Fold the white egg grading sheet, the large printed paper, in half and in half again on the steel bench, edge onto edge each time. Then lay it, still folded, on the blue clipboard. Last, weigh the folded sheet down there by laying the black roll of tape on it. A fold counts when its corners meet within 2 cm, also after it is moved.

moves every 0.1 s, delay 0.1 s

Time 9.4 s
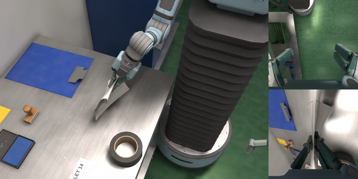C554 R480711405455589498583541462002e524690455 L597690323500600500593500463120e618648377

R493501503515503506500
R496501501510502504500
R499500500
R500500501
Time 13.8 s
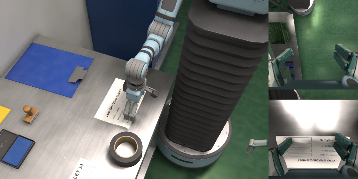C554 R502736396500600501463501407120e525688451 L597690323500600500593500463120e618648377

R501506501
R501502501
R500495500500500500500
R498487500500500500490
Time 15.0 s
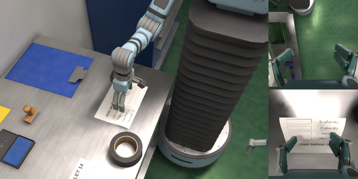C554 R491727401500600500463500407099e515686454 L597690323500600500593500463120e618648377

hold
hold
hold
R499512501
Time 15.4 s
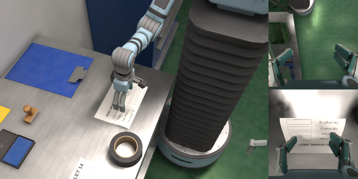C554 R491727401500600500463500407099e515686454 L597690323500600500593500463120e618648377

R499523502
R500521501
R500513500
R500506501
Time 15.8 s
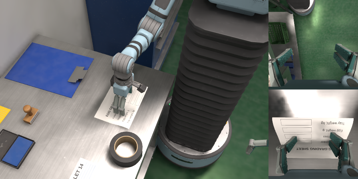C554 R491735401500600501463501407099e516687455 L597690323500600500593500463120e618648377

R501502501
hold
hold
R499501500500500500490
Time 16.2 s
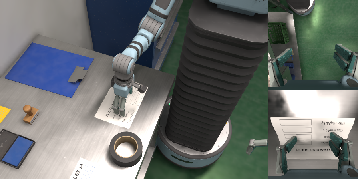C554 R491736401500600500463500407099e516687455 L597690323500600500593500463120e618648377

R500500500500500500490
R500499500500500500490
R500500500500500500490
R499499500500500500490
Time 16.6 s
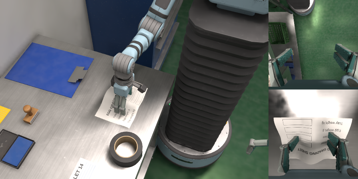C554 R491735401500600500464500407087e516687455 L597690323500600500593500463120e618648377

R499500500500500500490
R500500500500500500490
R500500501500500500490
R500500501500500500490
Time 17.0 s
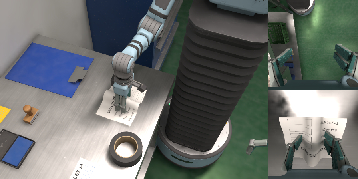C554 R491734401500600500464500407068e516687455 L597690323500600500593500463120e618648377

R500500500500500500490
R500500500500500500490
R500501500500500500490
hold
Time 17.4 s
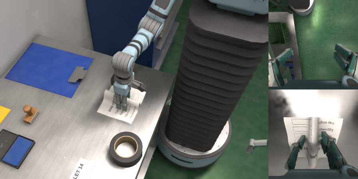C554 R491733401500600500464500407048e516687455 L597690323500600500593500463120e618648377

hold
R500498500500500500496
R500495500500500500490
R499492500
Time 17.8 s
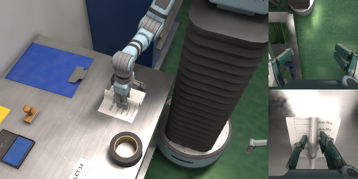C554 R491733401500600500464500407039e516687455 L597690323500600500593500463120e618648377

R500491500500500500490
R500490500500500500490
R500490500500500500490
R500490500
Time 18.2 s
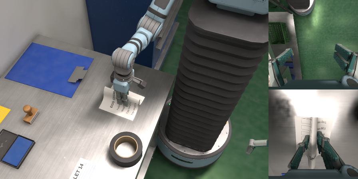C554 R491729401499600500464499407025e515686455 L597690323500600500593500463120e618648377

R500490500500500500490
R500491500498500501492
R500491501496500503493
R501491502495500504500
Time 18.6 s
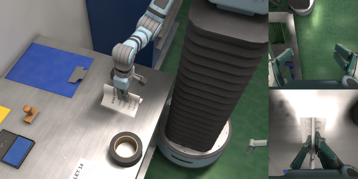C554 R491724401498600497464497407005e514686455 L597690323500600500593500463120e618648377

R501490501494500504495
R499489498495500501500
R498490495496500499500
R497493493492500501500
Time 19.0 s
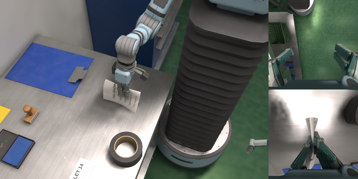C554 R491720401494599489464488408002e514687459 L597690323500600500593500463120e618648377

R497496494488500504500
R498499495485500505500
R498500495485500505500
R498502495484500506500
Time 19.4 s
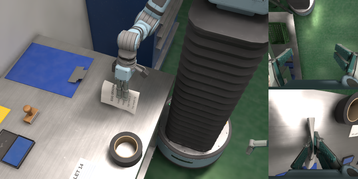C554 R489718398489595472465470411002e513689465 L597690323500600500593500463120e618648377

R498503495484500506500
R498504495484500506500
R498504494485500506500
R498504495485500506500
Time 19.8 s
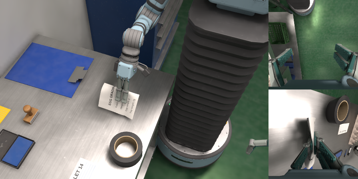C554 R489720396481585451469448421002e514691477 L597690323500600500593500463120e618648377

R498504495485500506500
R499502498490500504500
R500501500
hold
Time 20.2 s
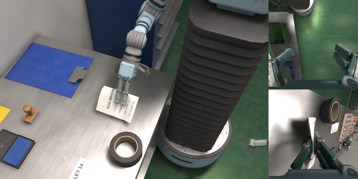C554 R488721394476574438473433431002e517692486 L597690323500600500593500463120e618648377

hold
hold
R503511509498500501500
R507521519497500501500
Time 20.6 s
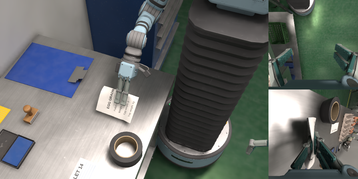C554 R488721394475574437473433431002e517692487 L597690323500600500593500463120e618648377

R509521523497500501500
R509516522500500500523
R507506516506500498500
R504497510511500496540
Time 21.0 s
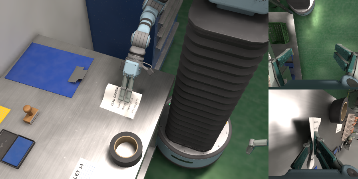C554 R492730404475573436473431432005e521692498 L597690323500600500593500463120e618648377

R504494510515500494540
R505493513517500493540
R507494518518500493526
R508495522518500493510
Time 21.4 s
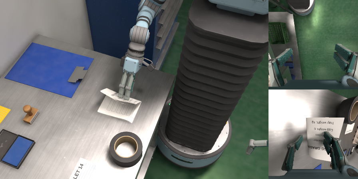C554 R494727409481587454468450419071e517691494 L597690323500600500593500463120e618648377

R509495523518500493500
R509496521518500493500
R507497516516500493500
R505498512513496495500
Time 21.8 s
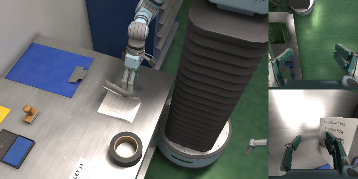C554 R498725419490597476464474410076e514691488 L597690323500600500593500463120e618648377

R502499507509478501500
R501500502506459505508
R500499500504451507500
R500499500503450508517
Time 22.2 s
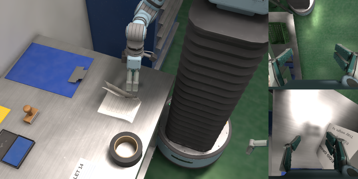C554 R498725421495599485505486401084e513690484 L597690323500600500593500463120e618648377

R500500500503448508500
R500500500503449507516
R500500500503450507500
R500500500503452507500
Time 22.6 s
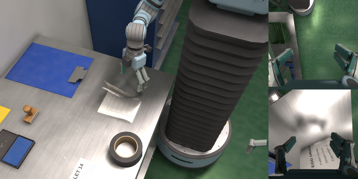C554 R498725421495599485574494433108e513690484 L597690323500600500593500463120e618648377

R500500500502470505500
R501499500501489502500
hold
R500500500
